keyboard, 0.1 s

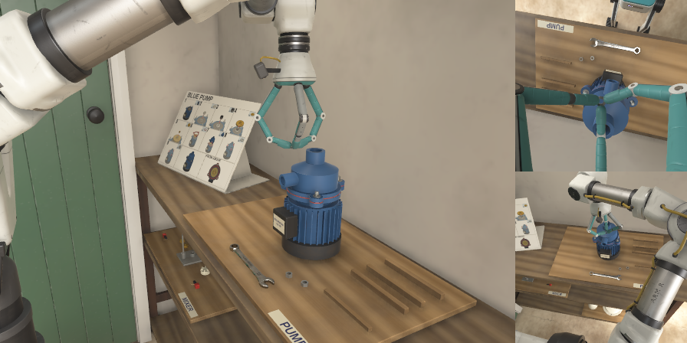R 74 228 774, 2 99 -12, -13 12 98, 9, tips 0 -10 166, 10 5 168, -10 6 168. Camera 460, 0 31 95, 100 -1 0

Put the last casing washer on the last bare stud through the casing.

> a1 f10 w20 k1 e2 l1 x9
